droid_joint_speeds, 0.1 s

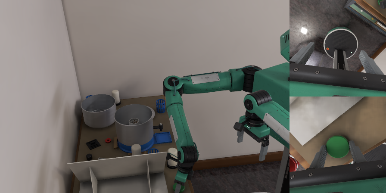R joints 90 23 -113 97 -103 73 -57, 590 -95 41, 14 -15 -98, -71 -70 0, 54. L joints 108 40 -80 126 -66 99 -91, 404 128 360, 1 0 -100, 0 -100 0, 110. Torso joints 638. Base. Camera 1107 805 1150, -33 -79 -51, -91 42 -6

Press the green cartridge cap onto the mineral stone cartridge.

[0.07, 0.04, 0.03, 0.08, 0.04, 0.05, 0.01, 0.60, 0.00, 0.00, 0.00, 0.00, 0.00, 0.00, 0.00, 0.00, 0.001, 0.000, 0.000, 0.00]
